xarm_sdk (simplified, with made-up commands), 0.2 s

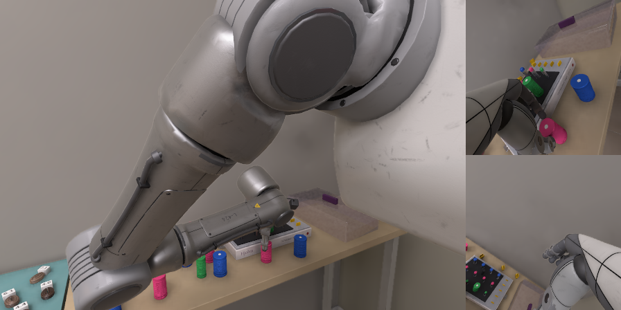R 485 -180 530, 0 0 -100, 100 0 0, 104, tips 9 -10 133, 25 112 135, 7 113 135, -11 113 131. L 466 8 62, 0 0 -100, -82 58 0, 20, tips 14 -26 134, 17 -76 135, 6 -47 80, -11 -43 71. Base. Camera -109 379 466, 88 -42 -21, -43 -90 -2
right.set_servo_cartesian([485.1, -179.8, 530.0, -179.9, 0.0, 90.0])
right.set_gripper_position(850)
right.move_thumb(8.8, -10.0, 133.1)
right.move_index(24.9, 112.2, 134.9)
right.move_middle(6.5, 112.7, 135.3)
right.move_ring(-11.4, 113.1, 131.3)
left.set_servo_cartesian([465.9, 8.3, 61.8, 179.7, 0.1, -125.3])
left.set_gripper_position(161)
left.move_thumb(14.5, -25.8, 134.1)
left.move_index(16.7, -76.1, 135.3)
left.move_middle(6.5, -47.1, 79.6)
left.move_ring(-10.6, -43.3, 71.2)
base.move(0.0, 0.0, 0.0)

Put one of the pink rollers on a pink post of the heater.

right.set_servo_cartesian([485.0, -179.8, 529.9, -179.9, 0.1, 90.0])
left.set_servo_cartesian([465.8, 8.0, 56.5, 179.8, 0.1, -125.3])
left.set_gripper_position(120)
left.move_thumb(15.5, -29.7, 134.1)
left.move_index(16.7, -72.1, 135.3)
left.move_middle(6.3, -47.3, 79.0)
left.move_ring(-10.7, -43.5, 71.1)
base.move(0.0, 0.1, 0.0)
